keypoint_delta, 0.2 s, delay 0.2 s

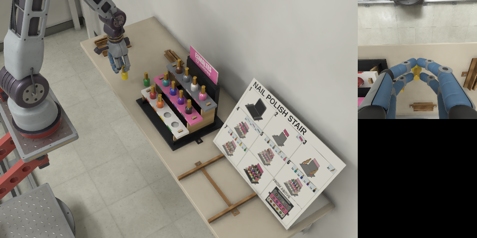R -238 1116 1214, 0 100 0, -53 -1 85, 0, tips 18 -8 146, 18 6 146, -18 11 147, -18 -15 147. Base. Camera 1215, 0 77 64, 100 -1 0

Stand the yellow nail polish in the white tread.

R542477404503499496498499503t500502499i500497499m500494498r500506498
